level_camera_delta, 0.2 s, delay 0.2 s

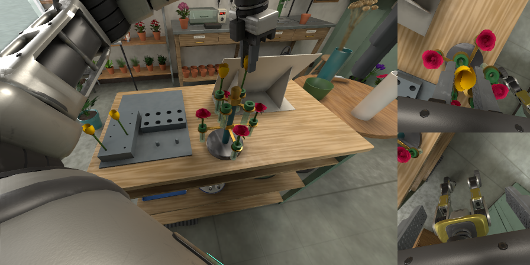R 227 62 122, 0 100 0, 87 0 -50, 110. L 137 167 404, 21 97 9, 38 1 -93, 24. Base. Head 30 48. Camera 484, 0 74 67, 100 0 0

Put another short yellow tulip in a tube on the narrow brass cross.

R500500500 L500514500500500500498 B500500500
